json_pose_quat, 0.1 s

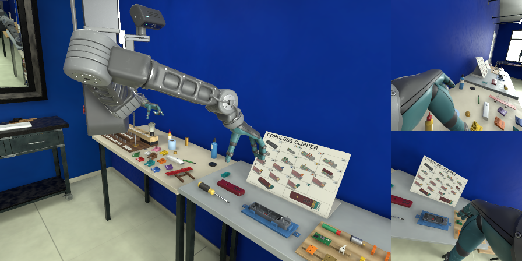R 392 -509 1217, 0 0 -100, 100 0 0, 96, tips 15 -12 123, 21 106 124, 4 106 125, -13 107 122. L 352 574 1100, -5 -71 -70, -91 32 -26, 70, tips 15 11 123, 15 -104 124, 6 -43 74, -10 -40 66. Base. Camera -50 -1126 1534, 38 88 -30, 92 -39 3
{"right": {"position": [0.392, -0.509, 1.217], "rotation": [0.000, -0.707, -0.707, 0.000], "gripper": 0.096, "thumb": [0.015, -0.012, 0.123], "index": [0.021, 0.106, 0.124], "middle": [0.004, 0.106, 0.125], "ring": [-0.013, 0.107, 0.122]}, "left": {"position": [0.352, 0.574, 1.100], "rotation": [0.228, 0.491, -0.781, 0.312], "gripper": 0.070, "thumb": [0.015, 0.011, 0.123], "index": [0.015, -0.104, 0.124], "middle": [0.006, -0.043, 0.074], "ring": [-0.010, -0.040, 0.066]}, "base": [0.000, 0.000, 0.000]}

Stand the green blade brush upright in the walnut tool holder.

{"left": {"position": [0.356, 0.565, 1.095], "rotation": [0.229, 0.473, -0.794, 0.307], "gripper": 0.049, "thumb": [0.015, -0.005, 0.122], "index": [0.015, -0.091, 0.124], "middle": [0.006, -0.043, 0.073], "ring": [-0.010, -0.040, 0.065]}}
